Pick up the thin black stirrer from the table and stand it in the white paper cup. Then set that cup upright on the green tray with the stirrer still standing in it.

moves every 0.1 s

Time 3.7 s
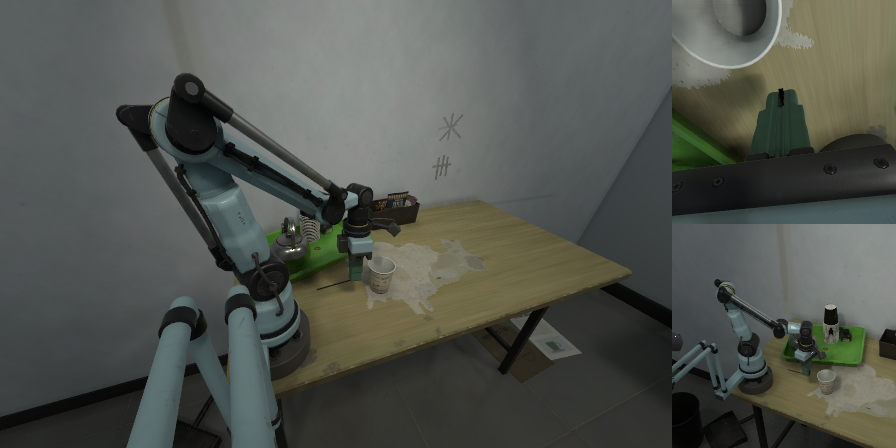C529 R513601365503600492517492402003

R533447500500504474500
R537448504503503469500
R542450509506501463500
R541461515509498461500
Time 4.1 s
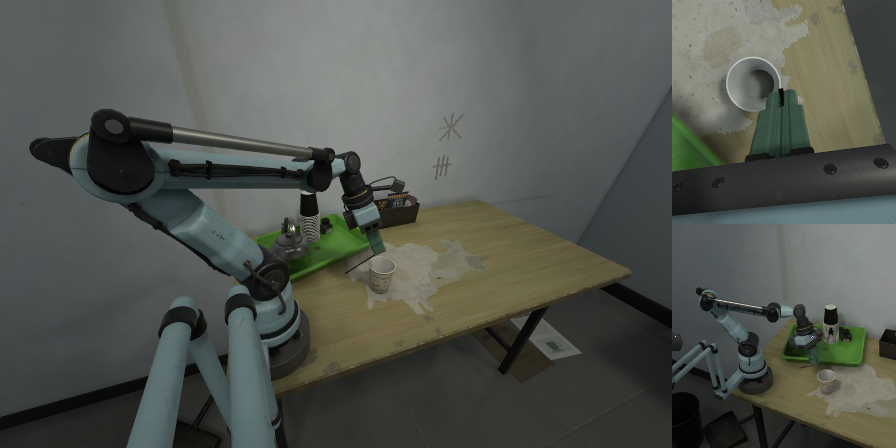C529 R528580366544589495509490401003

R535474521511494463500
R523487522511493470500
R512495518508493480500
R505498511505495489500
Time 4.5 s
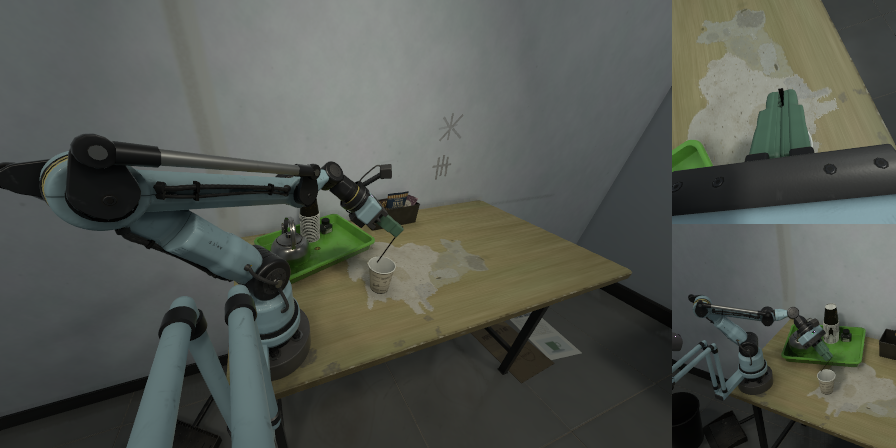C529 R539573374577563511514499401003

hold
hold
hold
R500509500
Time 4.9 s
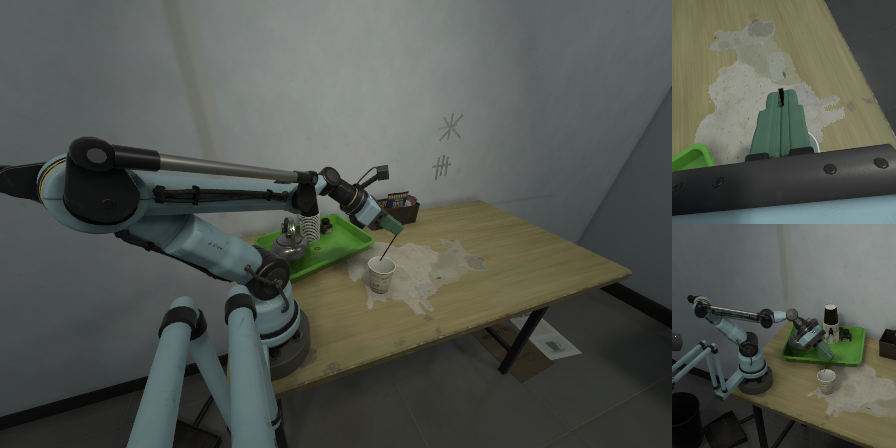C529 R539573375579560513517500401003

R500519500
R500529501
R500536502
R500536502499501500500
